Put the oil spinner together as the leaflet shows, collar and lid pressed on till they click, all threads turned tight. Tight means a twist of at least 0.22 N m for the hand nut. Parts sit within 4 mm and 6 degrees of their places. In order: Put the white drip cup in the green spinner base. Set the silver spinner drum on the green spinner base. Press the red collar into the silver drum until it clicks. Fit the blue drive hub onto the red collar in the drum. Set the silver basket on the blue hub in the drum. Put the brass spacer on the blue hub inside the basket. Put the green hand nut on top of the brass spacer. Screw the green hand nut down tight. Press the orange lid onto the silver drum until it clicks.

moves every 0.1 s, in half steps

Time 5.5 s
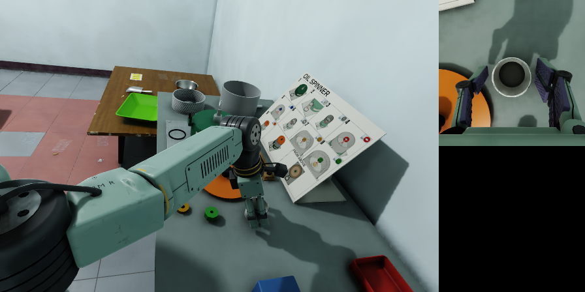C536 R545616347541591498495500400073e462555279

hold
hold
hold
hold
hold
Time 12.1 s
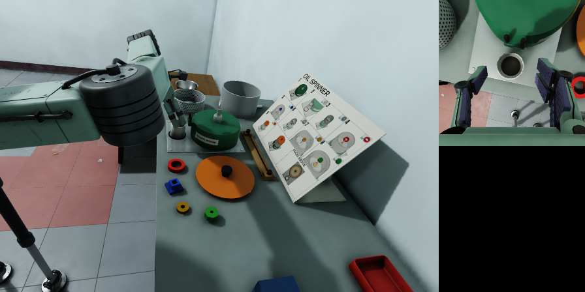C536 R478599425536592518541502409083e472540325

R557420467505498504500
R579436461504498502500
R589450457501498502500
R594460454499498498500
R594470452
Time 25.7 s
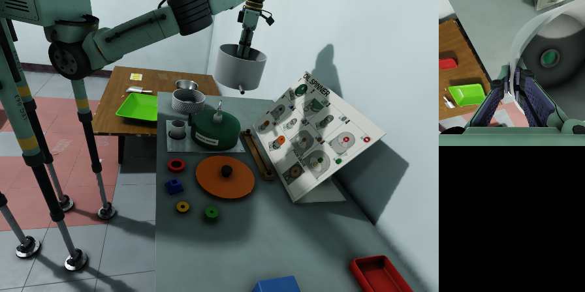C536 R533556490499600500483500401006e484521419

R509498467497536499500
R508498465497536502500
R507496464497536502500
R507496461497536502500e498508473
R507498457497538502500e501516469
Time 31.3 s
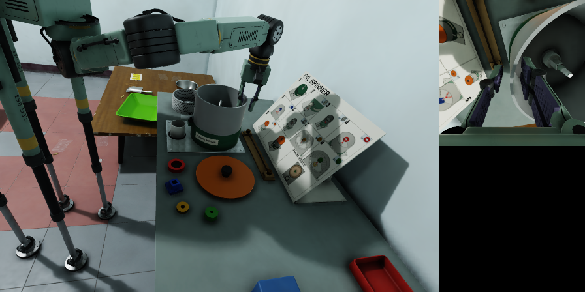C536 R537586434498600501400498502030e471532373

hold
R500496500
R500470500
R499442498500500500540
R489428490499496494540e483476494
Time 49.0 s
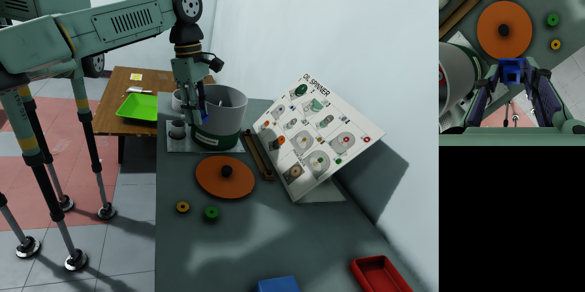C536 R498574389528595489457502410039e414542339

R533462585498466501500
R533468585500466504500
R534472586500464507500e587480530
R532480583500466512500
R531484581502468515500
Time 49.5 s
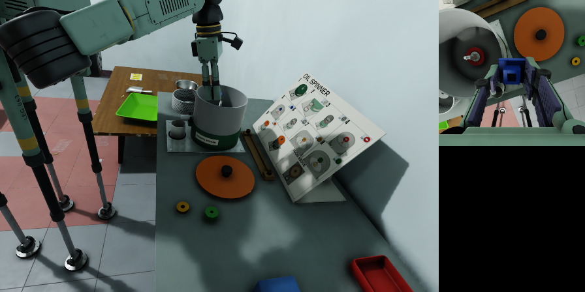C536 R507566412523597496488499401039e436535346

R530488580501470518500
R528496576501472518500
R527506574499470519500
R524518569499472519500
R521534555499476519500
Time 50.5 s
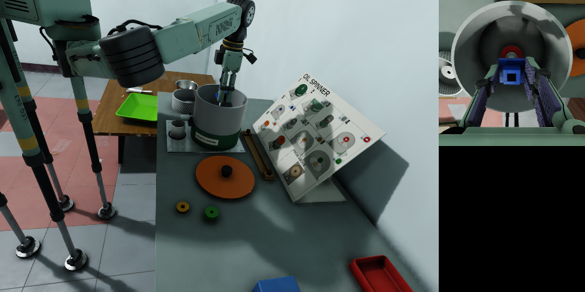C536 R516579435500600500521500402039e464537363

hold
hold
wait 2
R500502500
R499506498501498502500
R499516498
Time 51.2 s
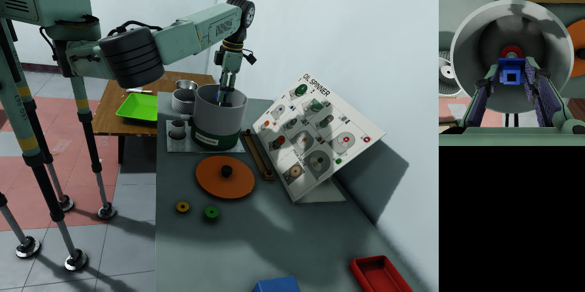C536 R515580435499600500521500402039e464537363

R500526500
R500530500
R500530500
R500530500e504520495
R500530500e504520495
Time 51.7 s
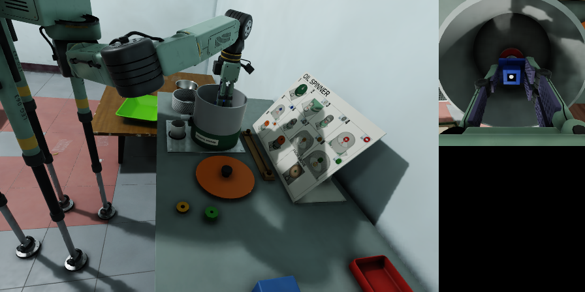C536 R516588435499600500522500402039e465541362

R500530500e502518496
R500530500
R502528499
R500526500
R500518500
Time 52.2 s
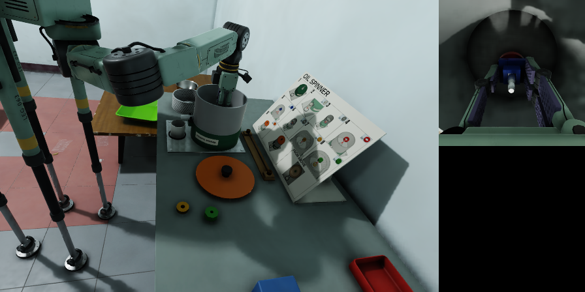C536 R515595435499600500521500402039e465545361

hold
hold
R500500500500500500517
hold
hold
hold
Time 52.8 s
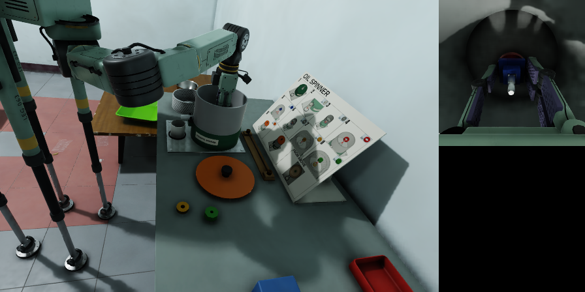C536 R515596435499600500521500402050e465546361

hold
hold
R500494500
R502468499
R502436499500500500514
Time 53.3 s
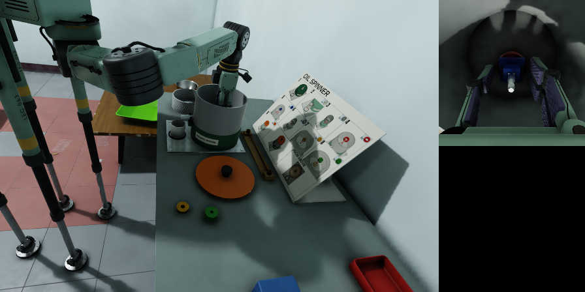C536 R516593435499600500521500402056e465544361

R498410501
R495400507501500497500
R482406532502498487500
R465426560502496480500
R453456581503494477500
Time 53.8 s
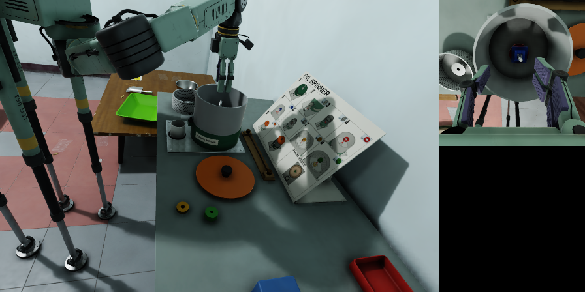C536 R512569441508600501523500403070e463532365

R445482592507494480500
R443502596508494486500e522488529
R443514596509492492500e534498538
R443528593506492499500e553522548
R447542587505494504500e558528556
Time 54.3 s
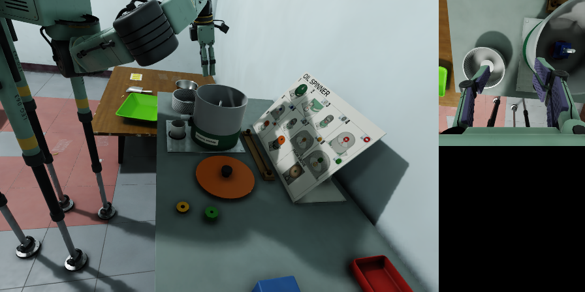C536 R497570466519598508529502404070e470529374

R450562580501494509500e554524556
R455576570498494513500
R463592556494492517500
R474596538491494519500
R480588526490496518500
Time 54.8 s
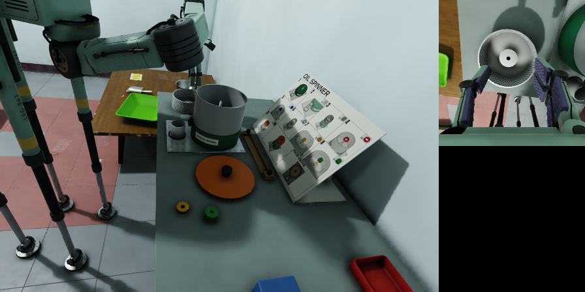C536 R486591483506600504534502406070e483535390

R489568516491496512500
R495538507
R498512501499498503500
hold
hold
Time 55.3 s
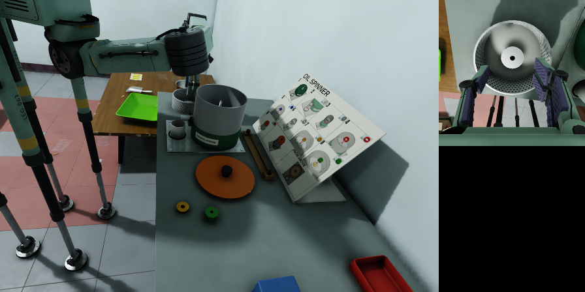C536 R484601485500600500536500407070e486539395

R502520499
R503540498
R503552498
R500552500
R500548500502502499500e506528499
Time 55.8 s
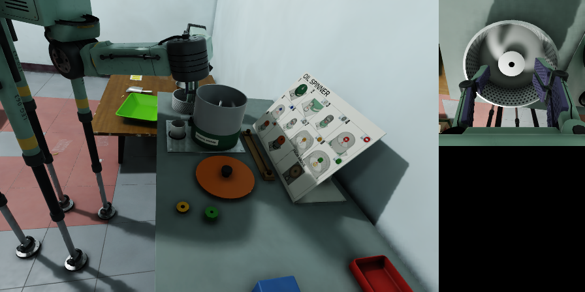C536 R484610485500600500536500407070e487543395

R500540500e505526497
R500532500
R499526498
R500514500
hold
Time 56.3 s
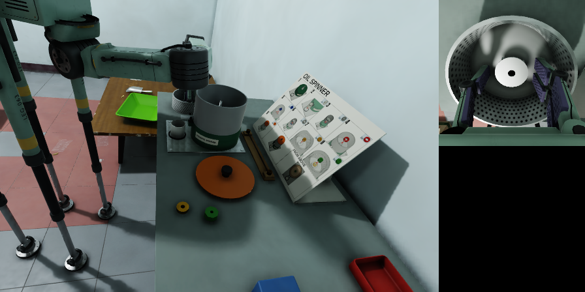C536 R484618485500600500535500406070e488548395

R500500500
R500500500500500500470
hold
hold
hold
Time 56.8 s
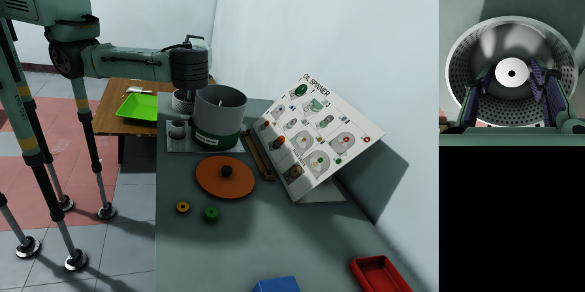C536 R484618485500600501535500406055e488548395

hold
hold
hold
hold
R500496500
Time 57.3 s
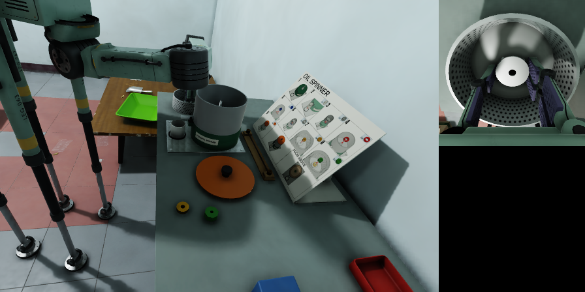C536 R484618485500600500535500406048e488548395

R500478500
R500458500
R500442500500500500490
R502434499
R500438500
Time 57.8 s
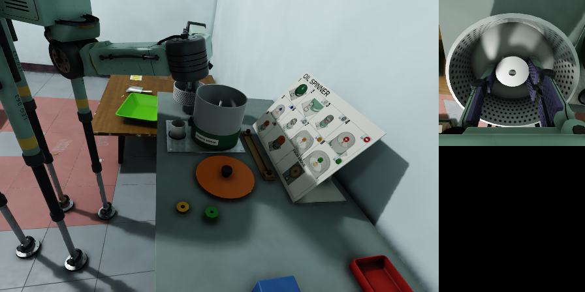C536 R485605485500600501535500406048e487543394

R500454500
R500476500
R500492500
R500498500
hold
R500494500
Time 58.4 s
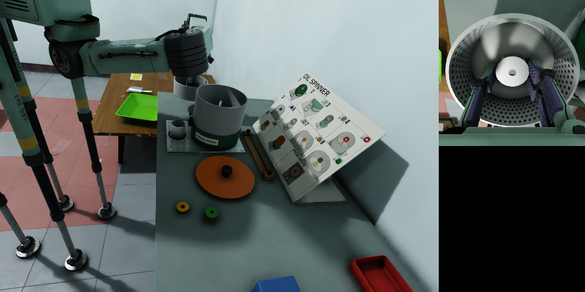C536 R484601485500600500535500406048e486540394

R502468496503500494500
R507438491509502488500
R511412484511502484500
R517400478512502481500e467468459
R521398469510504482500e465472460
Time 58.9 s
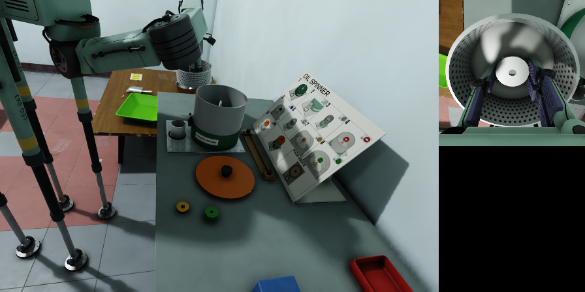C536 R487581481514599509534504406048e480533387

R527402459507504484500
R535416445503504489500
R543430431499504494500
R548454421495504499500
R553474413492504502500
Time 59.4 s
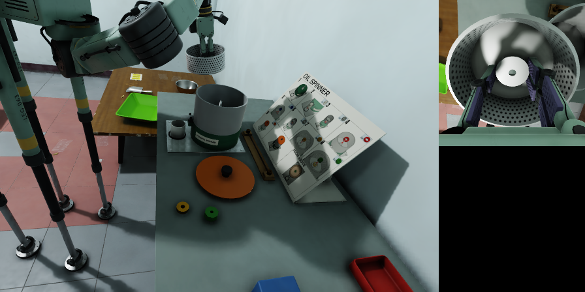C536 R498562463520598509531502405048e470529374

R557492407491504508500
R557504407491504512500
R557516407491504519500e492530475
R552526411492504521500e489516481
R539544433495502519500e484500484
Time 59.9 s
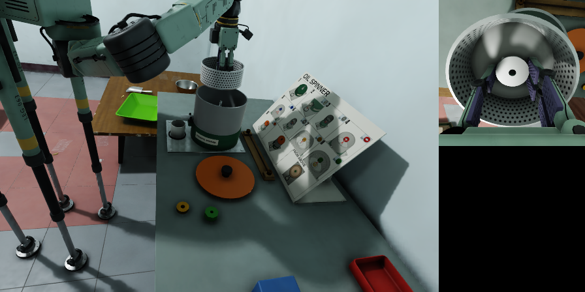C536 R513566439505600501528500404048e466534366

R527554454496502514500
R511558480498502508500
R503556494
R500532500
R498508501
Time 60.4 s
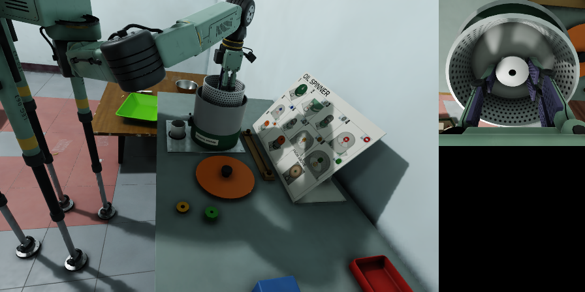C536 R515578435500600500527500404048e465538363

hold
hold
R501502502500498500500
R501506502
R500512500
R500516500
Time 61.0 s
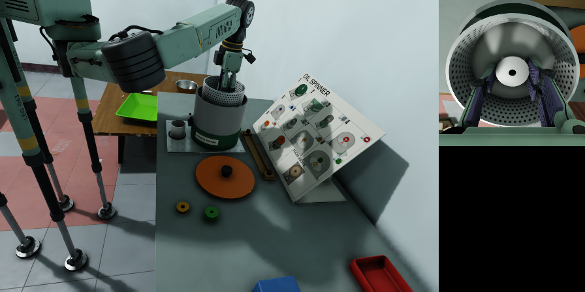C536 R515580435500600500528500404048e465539363

R500518500
R500518500
R500518500
R500518500
R500518500
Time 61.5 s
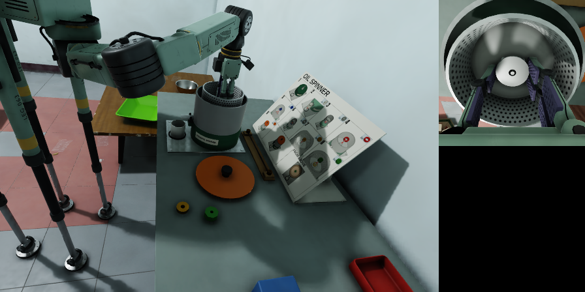C536 R515585435500600500528500404048e465542362

R500518500
R500518500
R497518499
R499520498
R500518500
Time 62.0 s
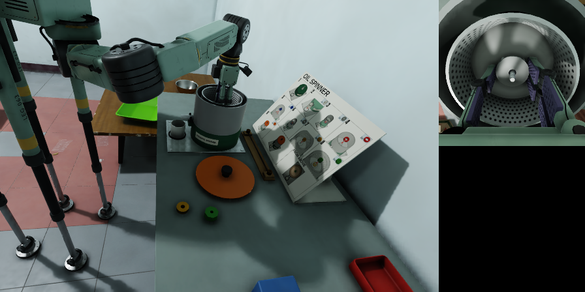C536 R515590435500600500528500404048e465544361

R500510500
hold
R500500500
hold
R500502500500500500517
hold
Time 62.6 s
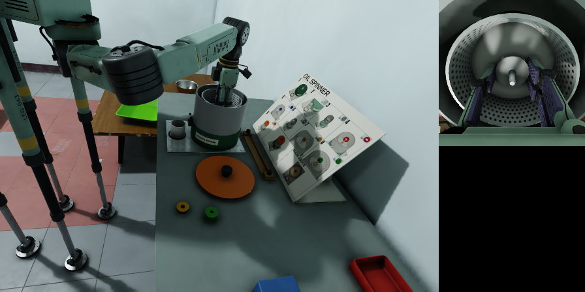C536 R515592435500600500528500404049e465545361

hold
hold
hold
hold
R500494500
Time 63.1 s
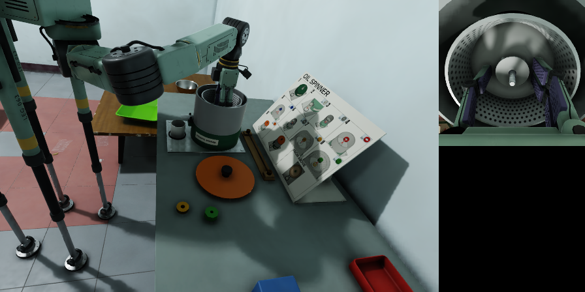C536 R515592435500600500528500404065e465545361

R500468500
R500440500499500498491
R500416496498502497500
R497408488499504494500
R493424465501512486500
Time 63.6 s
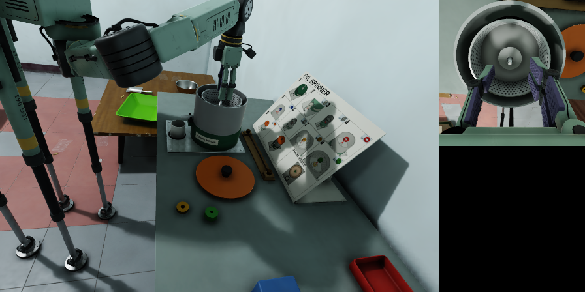C536 R515573433504600500525499403056e463536362

R488446440500520477500e435480457
R482470418498524473500e420500443
R479486408498524473500
R477500402499526478500
R476508396498528480500
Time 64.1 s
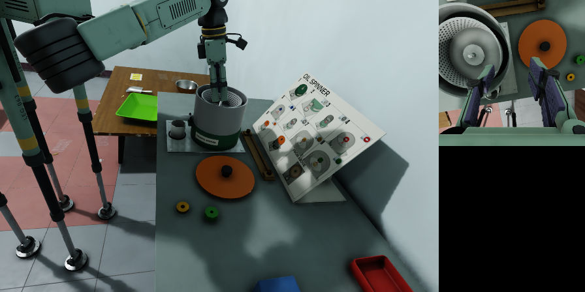C536 R510568409527596495502495400056e441536348

R475516394496528486500
R474520397498528492500
R474524397500528496500
R475526399499528498500
R475534399498528501500e434534483
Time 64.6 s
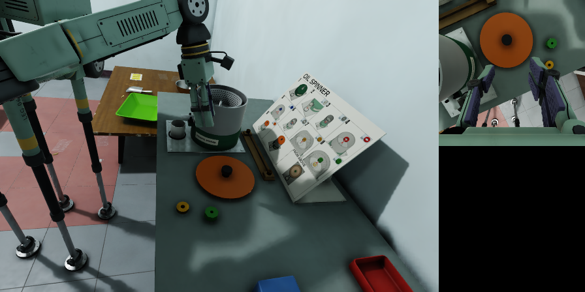C536 R503574381531594487475494403056e417544338

R476542403498528501500
R477552409501528502500
R477560414501528502500
R481570423501528502500
R482580429503528501500
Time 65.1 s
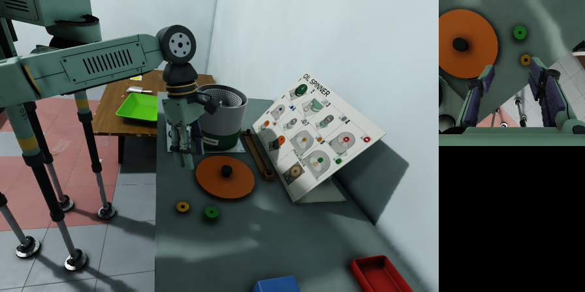C536 R497590358525595481451495413056e402554336

R484588442504526500500
R487592450505526497500
R492580467504522495500
R493566481502518496500
R498534492
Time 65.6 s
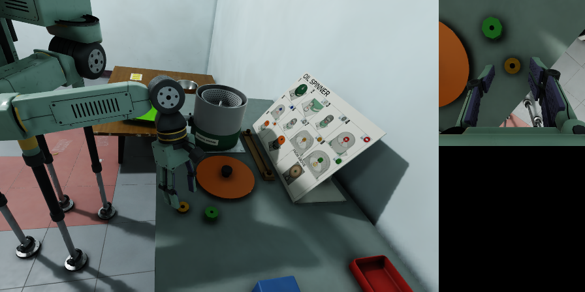C536 R494611348523595480435500424056e394567336

R499512498500504500500
hold
hold
R505514497
R509530495
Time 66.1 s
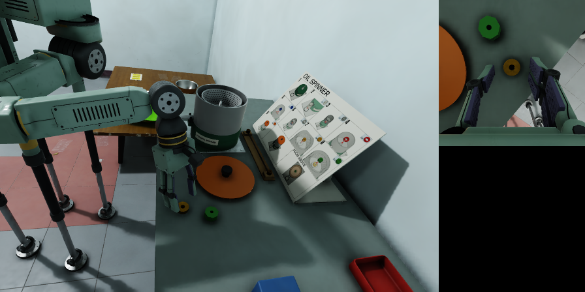C536 R495614348523595480434500425056e394568336

R509534495499498498500
R506526494
R502514496500500500500
hold
hold
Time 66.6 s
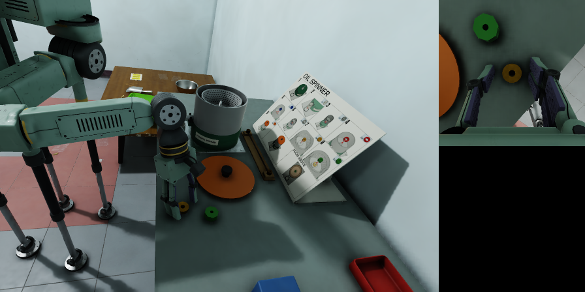C536 R496618347523595480435500424056e395571336

R500500500500500500468
hold
hold
hold
hold
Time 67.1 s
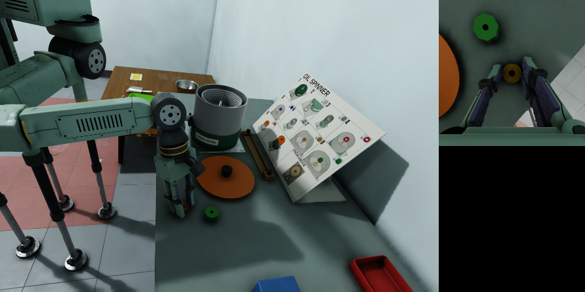C536 R496618347523595480435500424031e395571336

hold
hold
hold
R500496500
R500474500500500500490
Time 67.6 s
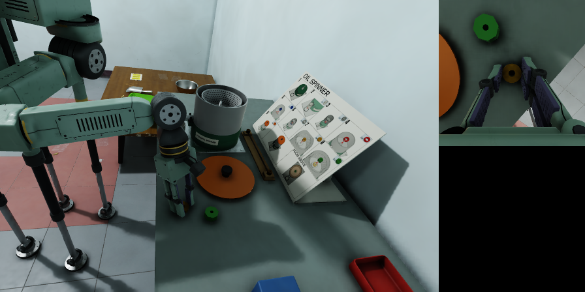C536 R496618347523595480435500424031e395571336

R500450500
R500442500e506474499
R500448500e506480499
R500468500
R500490500
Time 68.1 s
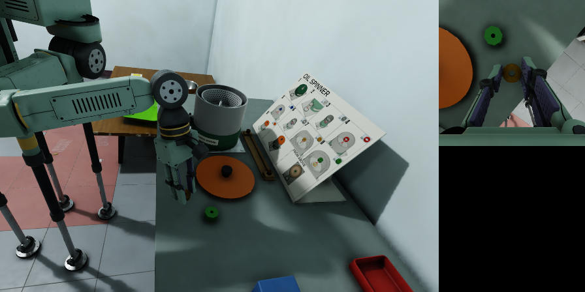C536 R496606347523595480435500424030e396565336

hold
hold
R502470508498494501500
R505436516497486499500
R506412526497482499500
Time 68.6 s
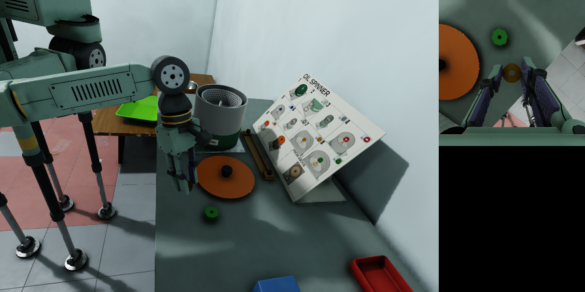C536 R497597349525595480440499420030e397561336

R511404538496480500500
R513406550496478500500
R515412561497478502500
R517422573498478501500e538438510
R520436586498478501500e535426516
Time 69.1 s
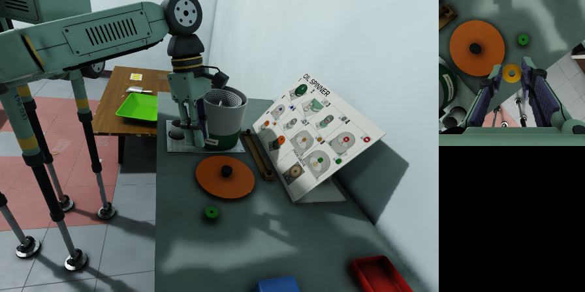C536 R500573365528594482457496410030e405546337

R522450596500476500500e545438518
R522464601502476499500
R525478606504476500500
R525488610503476501500
R524496609503478501500
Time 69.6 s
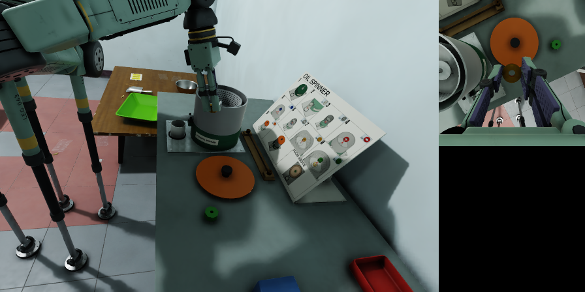C536 R507566393531595489478496403030e420534342

R524500609504476500500e581502520
R524500609505476501500e586506524
R525502610505476501500e585500531
R524504609503478501500
R523508607503478501500
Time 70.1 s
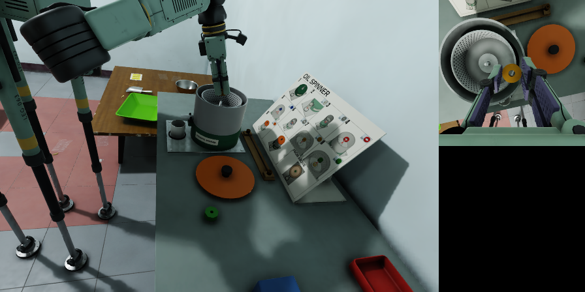C536 R513567423531595499499499400030e443532350

R520520590503480501500
R514534568502484499500
R509546539
R502548511
R498534501
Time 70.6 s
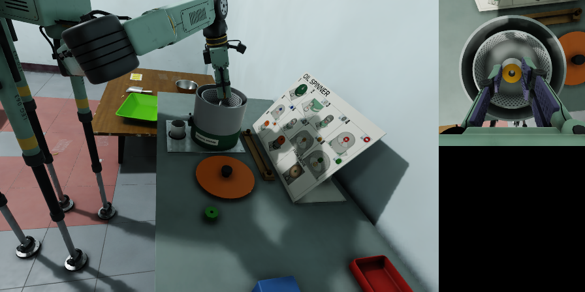C536 R515577435531595502508500400030e453534356

hold
hold
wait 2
R501500497500498500500
hold
R502500499500500500500
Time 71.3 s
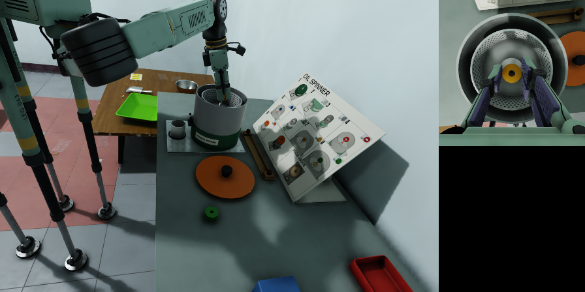C536 R515578435531595503509500400030e453535355

hold
hold
hold
R497502499
R497506499
R498512501
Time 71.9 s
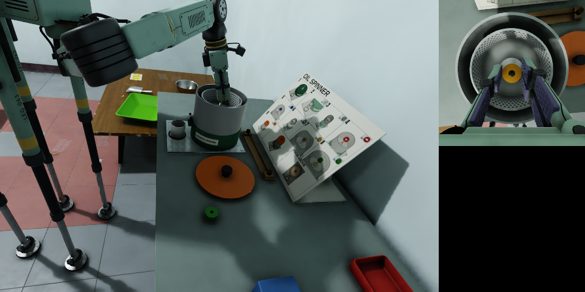C536 R515578435531595503509500400030e453535355

R500518500
R500520500
R500518500
R500518500
R500520500
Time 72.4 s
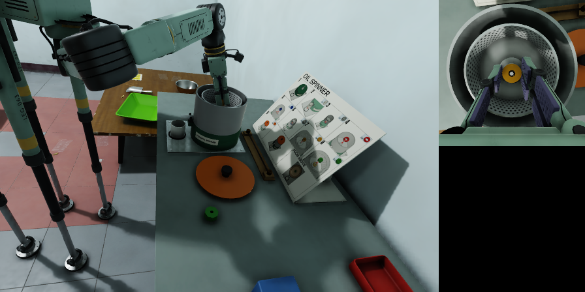C536 R515583435531595503508500400030e453537355

R500520500
R500518500
R500512500
hold
hold
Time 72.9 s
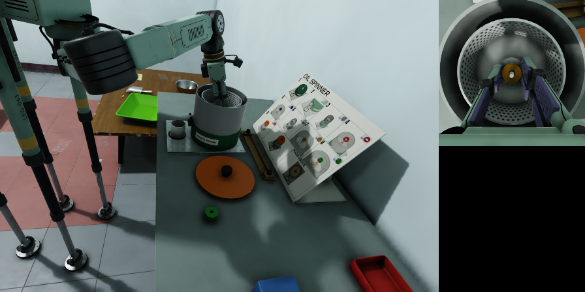C536 R515587435531595503509500400030e454538354

R500502500500500500517
hold
hold
hold
hold
